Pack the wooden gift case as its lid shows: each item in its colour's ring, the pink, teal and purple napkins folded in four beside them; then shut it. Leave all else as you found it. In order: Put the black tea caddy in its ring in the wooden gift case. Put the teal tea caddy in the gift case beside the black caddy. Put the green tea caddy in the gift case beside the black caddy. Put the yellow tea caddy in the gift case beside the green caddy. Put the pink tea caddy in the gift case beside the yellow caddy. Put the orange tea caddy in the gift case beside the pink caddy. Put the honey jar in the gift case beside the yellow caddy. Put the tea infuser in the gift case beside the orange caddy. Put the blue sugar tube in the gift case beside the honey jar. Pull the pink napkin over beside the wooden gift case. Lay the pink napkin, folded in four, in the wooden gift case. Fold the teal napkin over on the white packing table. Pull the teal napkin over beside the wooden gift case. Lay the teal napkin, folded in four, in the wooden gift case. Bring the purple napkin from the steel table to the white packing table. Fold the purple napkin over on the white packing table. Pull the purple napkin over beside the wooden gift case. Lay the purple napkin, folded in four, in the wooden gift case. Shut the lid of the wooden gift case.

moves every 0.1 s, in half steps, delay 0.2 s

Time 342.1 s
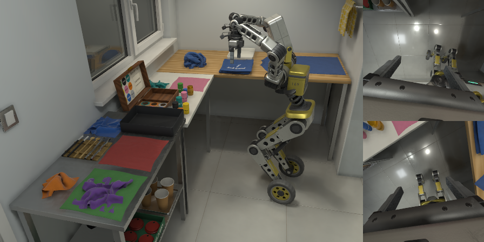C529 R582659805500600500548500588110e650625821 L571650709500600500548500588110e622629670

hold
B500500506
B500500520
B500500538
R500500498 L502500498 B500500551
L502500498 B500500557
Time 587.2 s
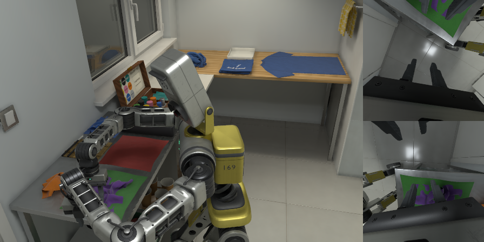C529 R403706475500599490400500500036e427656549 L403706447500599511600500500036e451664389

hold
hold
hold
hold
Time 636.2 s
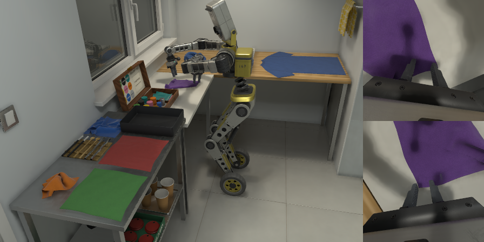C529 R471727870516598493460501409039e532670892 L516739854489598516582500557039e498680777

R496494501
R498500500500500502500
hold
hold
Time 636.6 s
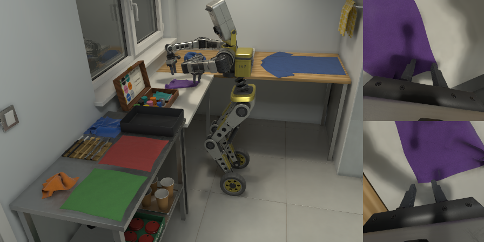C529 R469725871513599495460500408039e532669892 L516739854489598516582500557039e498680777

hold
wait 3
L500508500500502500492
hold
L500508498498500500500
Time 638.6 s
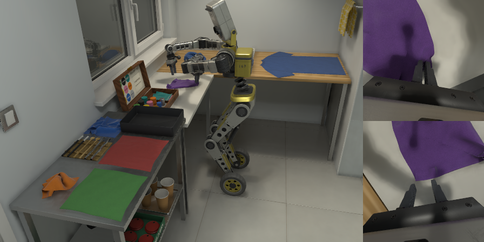C529 R470725871512599495460500408039e532669893 L516739854489598516582500557007e498680777

L500510498500500500495
L500508498
hold
hold
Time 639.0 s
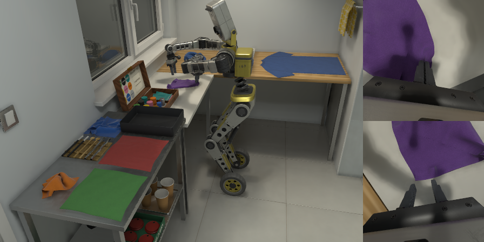C529 R470725871512599495460500408039e532669893 L516739854489598516582500557002e498680777

hold
L500510498
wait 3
R510508498500498500500
R521518493502498502500
R531530491503496505500e527506523
R538538488502494508500
R540538487501494506500
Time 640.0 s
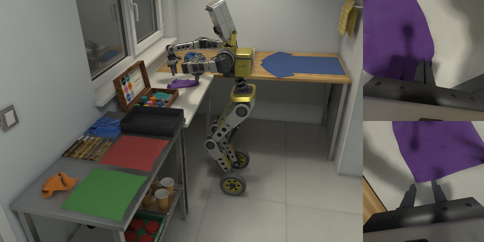C529 R473727869511599496461501408039e536670896 L516739854489598516582500557002e498680777

R534536488501496504500
R527530490501496504500
R519526494501496504500
R514522497
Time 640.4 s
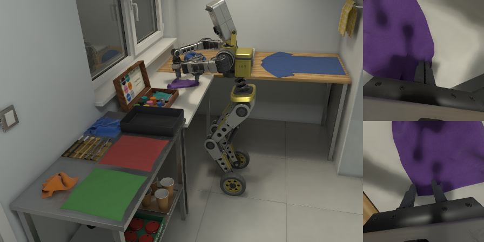C529 R481735867507600498465500406039e542673900 L516739854489598516582500557002e498680777

R507516496
R502512500
R496508501
R493506504
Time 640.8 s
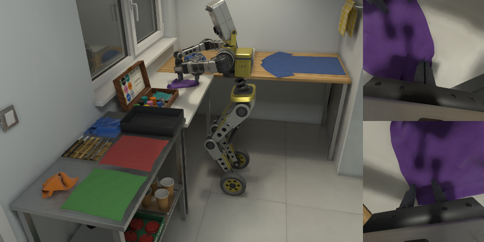C529 R483739866505600498467500406039e544675900 L516739854489598516582500557002e498680777

R489506505500498500500
R483508506
R479508507
R473508510
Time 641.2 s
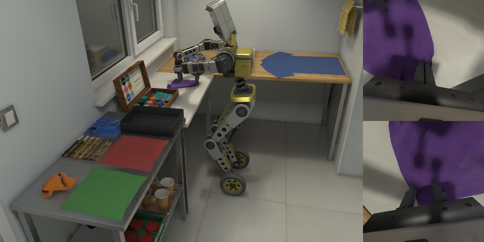C529 R482739866505600499467500405039e542675899 L516739854489598516582500557002e498680777

R470508513
R468508513
R468508513
R466508514
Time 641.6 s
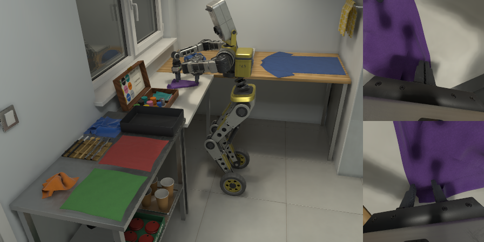C529 R477739868505600498467500405039e539675897 L516739854489598517582500557002e498680777

R466508514
R468508513
R472508512
R475508509
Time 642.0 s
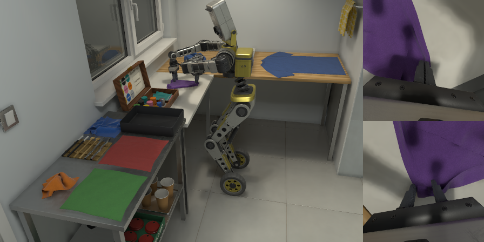C529 R470739870506600498467500405039e534675893 L515739854488598517582500557002e498680777

R479508509
R483508508
R487506507
hold
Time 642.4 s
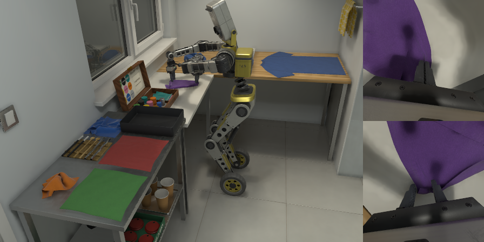C529 R466739871505600498468500405039e532676891 L515739854488598517582500557002e498680777

hold
hold
hold
hold
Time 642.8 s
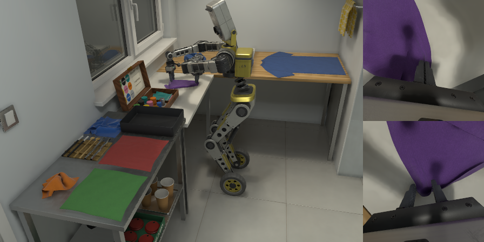C529 R465739872505600498468500405039e531676890 L515739854489598517582500557002e498680777

hold
hold
hold
hold
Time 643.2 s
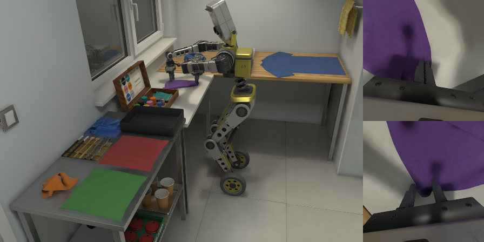C529 R465739872505600498468500405039e531676890 L515739854489598517582500557002e498680777

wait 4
R497508503502502500490
R497508503502502500490
R498506502502502500490
R499506504
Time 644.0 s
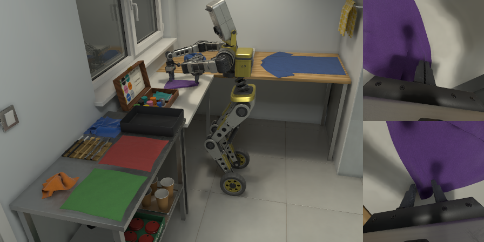C529 R465739872505600498467500405029e531676890 L515739854488598517582500557002e498680777

R499506504500500500494
R499508504
hold
R499506504502502500500
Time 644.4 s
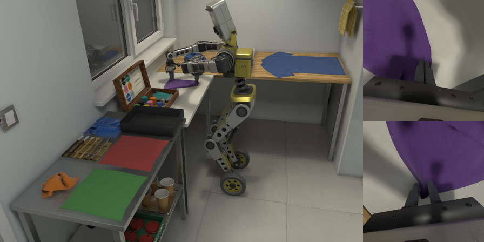C529 R465739872505600498468500405023e531676890 L515739854489598517582500557002e498680777

R499506504502502500490
R497506505502500500490
hold
hold
R499506504500502500495
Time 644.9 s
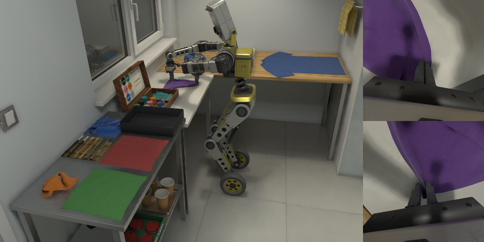C529 R465739872505600498468500405013e531676890 L515739854489598517582500557002e498680777

hold
hold
hold
R499508504502500500495
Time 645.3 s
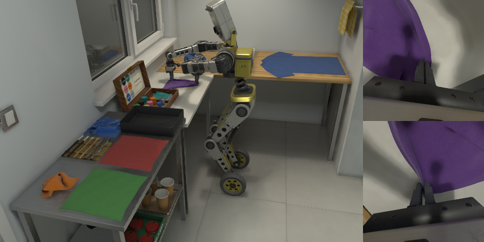C529 R465739872505600498467500406007e531676890 L515739854489598517582500557002e498680777

hold
R497506505
hold
hold
hold
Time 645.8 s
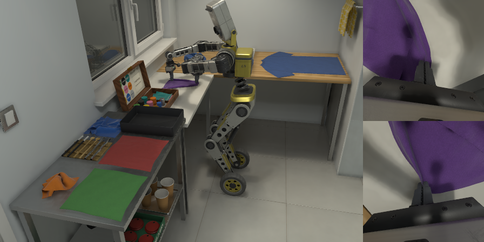C529 R465739872505600498467500405002e531676890 L515739854489598517582500557002e498680777

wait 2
R499504504 L502508498
R498500502 L499504496
R498496502 L499502496
R498492500500500502500 L502498498
R498486500 L501490496
R496480499 L501480494
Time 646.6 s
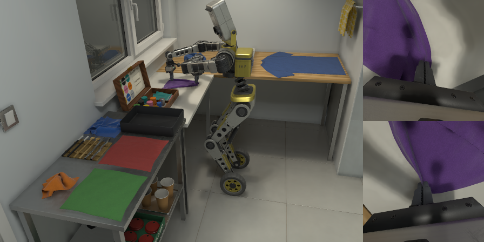C529 R465739872505600499467500406002e531675890 L515739854489598516582500557002e498680777

R495470495500502502500 L498472492
R494462491 L497464488498502498500
R495454489500502500500 L495456485
R493446487500504500500 L494450483498502498500
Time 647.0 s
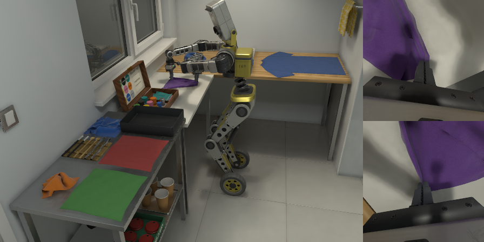C529 R464734871504600499467500406002e531673891 L515734852489598516582500557002e496677776

R493440487500504502500 L494444481498504498500
R493438487500504502500 L491440479498504498500
R493436487500506500500 L491438479497504497500e487466488
R493434485500506500500 L491438477495504497500e486464485
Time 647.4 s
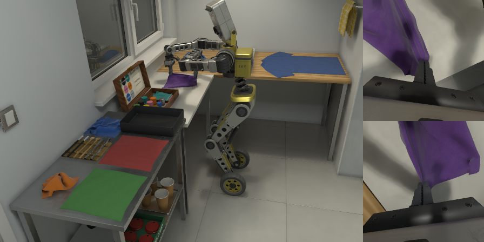C529 R463722868504600499464500407002e530668890 L513722848490598515584500555002e493672772

R493434485500506502500 L491438477496506499500e489468488
R493436487500506502500e495484497 L491438479498506498500e491470488
R494438489500506500500e492466490 L489442480498506498500e492482493
R494444491500506500500e494460489 L489446478496506499500e492472490
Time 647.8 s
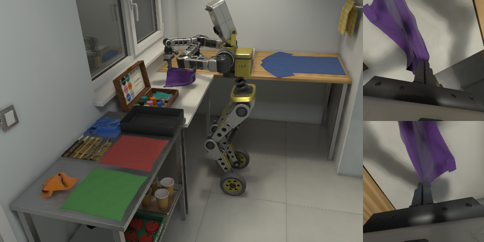C529 R462708865503600499460500408002e528663889 L511708844492599513586500551002e490664769

R494444491500508502500 L489446478495508497500e493458485
R495444495500512502500 L487444476496510499500e494442483
R493442497498514502500 L482442475494514499500e495440479
R493438497497516505500 L478440472492516500500e499436478
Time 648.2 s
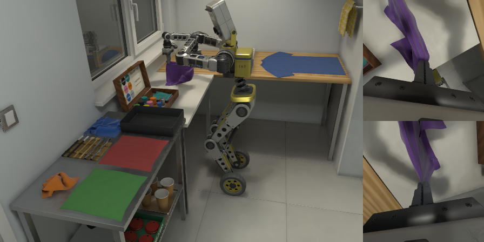C529 R461695863502600499455500411002e526655886 L509696839494599511589500546002e489655766

R492436500497520505500 L473438471490520500500e501442477
R493438504497522505500 L471438469490522502500e506442478
R495442505495524505500 L469442470490522502500e507444478
R495446507495524507500 L467446470489524505500e512444479
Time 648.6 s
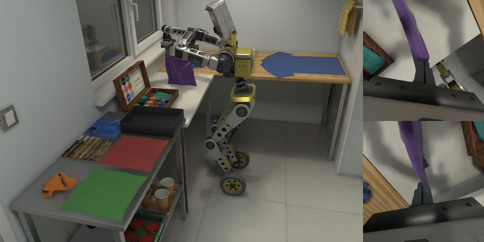C529 R459682863499600496443496418002e526648884 L503682833495600506594503533002e489642761

R495452507495524507500 L465452473489526505500e516442480
R498460509495526507500 L464460475491526504500e513454483
R498472511495526507500 L465470479491524506500e511468483
R498482511495524507500 L465480481493524506500e510474488
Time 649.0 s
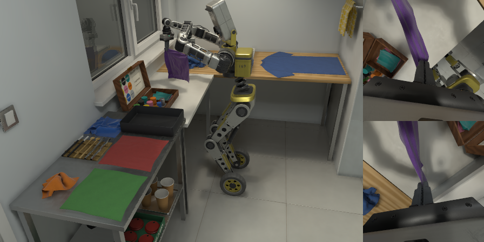C529 R459670864493600493429490430002e527643884 L496670826492600499599508515002e492630756

R499490513497524505500 L464490485493524506500e504486489
R501494514497524505500 L464496487493522506500
R501498512497524507500 L463498490493522506500
R501500512497524507500 L463498490495524505500
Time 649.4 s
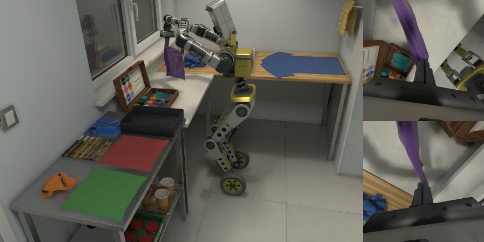C529 R458666867487599492418485445002e529643886 L488666822488599496599512496002e493627754

R503498512497524505500 L461498490495524507500
R503498512497524505500 L459500490495524507500
R502498510497524507500 L460500494495524507500
R502500510497526507500 L458498495495526507500
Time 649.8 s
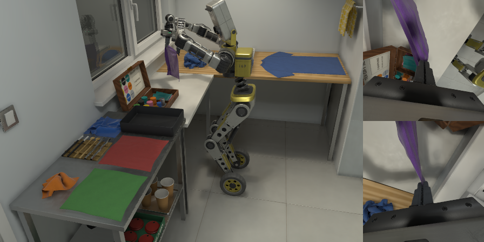C529 R459666869481598493410480462002e532644890 L479666820482598494596516477002e491628753

R502500510497526507500 L456498495495526507500
R502498508499526506500 L454500498498524509500
R502498508499526506500 L455500500498526509500
R502500508500526508500 L455498500498526509500
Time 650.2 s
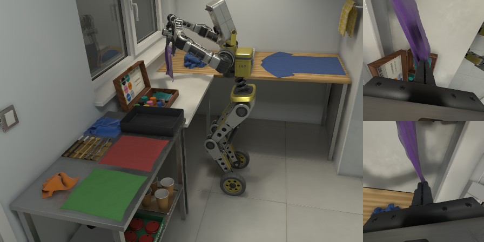C529 R459666871475597495405474481002e535645893 L470666819476597495589520458002e490629752

R502500508500526508500 L453498502500526508500e497500497
R503500505499528506500 L452500504500526508500e499500496
R503500503499528506500 L450500505500528508500
R501500504502528508500 L450500507500528508500
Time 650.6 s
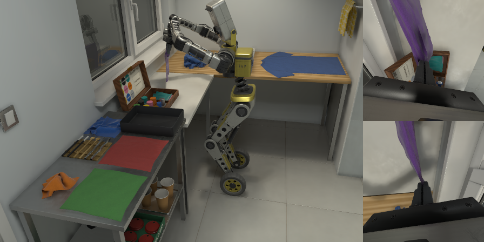C529 R460665873469595500405469500002e538646895 L460666820470595500577524441002e490630751

R501498504502528508500 L451500511500528508500
R502498502502526508500 L453500510502526508500
R502500500501516504500 L471500506501516506500
hold
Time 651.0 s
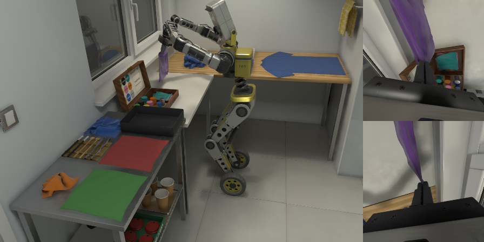C529 R460665873464593508409463520002e539646896 L449666821465593507561528426002e489633751

R500500502
L500498500500500500500
hold
L502500500
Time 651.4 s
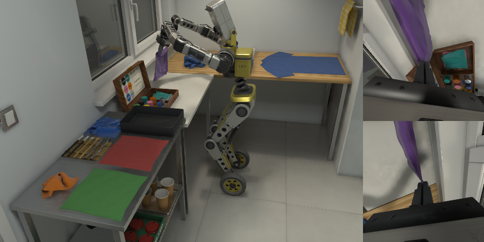C529 R460665873464593510411462524002e539646896 L446666822464593509557530424002e489633751

hold
hold
hold
hold
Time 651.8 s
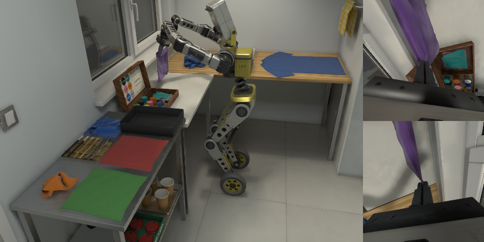C529 R460665873464593510411462524002e539646896 L446666822464593509557530424002e489633751

hold
hold
hold
hold
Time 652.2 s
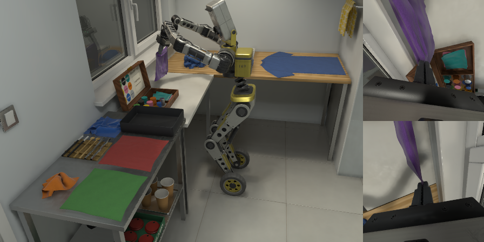C529 R460665873464593510411462524002e539646896 L446666822464593509557530424002e489633751

hold
hold
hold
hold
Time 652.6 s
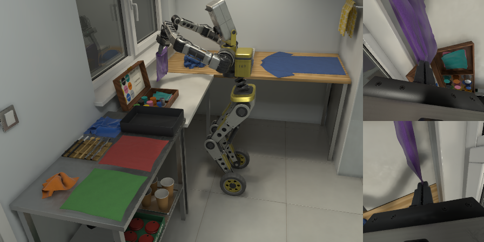C529 R460665873464593510411462524002e539646896 L446666822464593509557530424002e489633751

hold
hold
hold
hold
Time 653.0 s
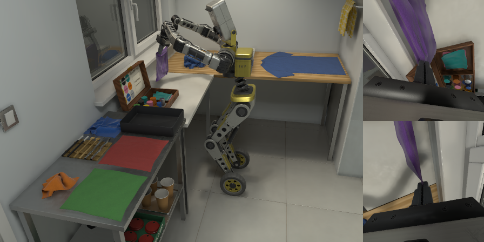C529 R460665873464593510411462524002e539646896 L446666822464593509557530424002e489633751

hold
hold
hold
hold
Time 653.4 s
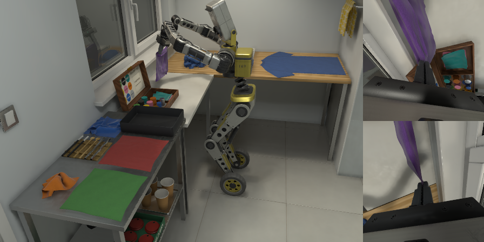C529 R460665873464593510411462524002e539646896 L446666822464593509557530424002e489633751

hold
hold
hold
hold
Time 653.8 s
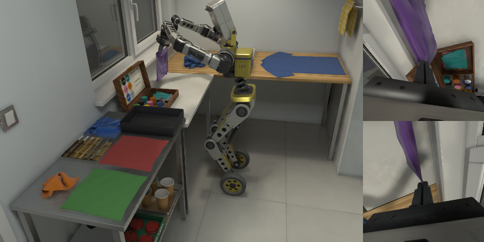C529 R460665873464593510411462524002e539646896 L446666822464593509557530424002e489633751

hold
R508520498e510500508 L506518499
R516538497e518512517 L514536497
R518544496 L519544494
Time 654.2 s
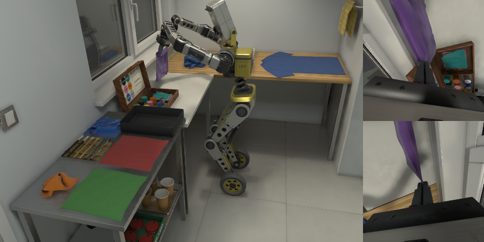C529 R460666873463593510411462524002e540646897 L446666822464593509557530424002e488633750

R519546494 L521546493
R523546493 L523548493
R527546494 L527548492
R531548493 L528548490e491512479
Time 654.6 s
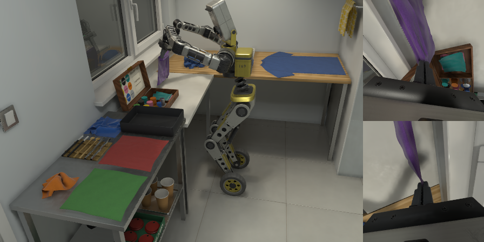C529 R464676872463592510411462524002e544651901 L451676821464593509557530424002e485637746

R533550491 L533548491e494510481
R535552490 L537550490500500498500e492516483
R537552490500500498500 L539552490e493516485
R541550489 L538550488
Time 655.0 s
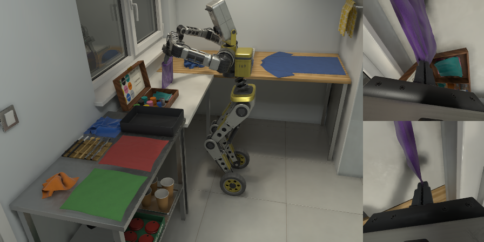C529 R471687870463592510411462524002e550656905 L458687819464593509557530424002e484641742

R543552489 L542552487
R543552489500500498500 L545552488500500498500
R545552488 L544550486
R546550488 L544550486
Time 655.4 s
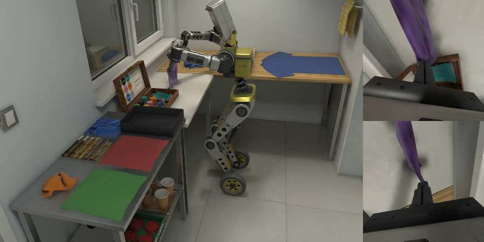C529 R480698868464593510410463524002e556661908 L467698816464593509557530424002e482644739

R546550488500500498500 L546550488500500498500
R546548488 L546548488
R546546488500500498500 L546546486
R546544488 L546546486498500498500e497516507
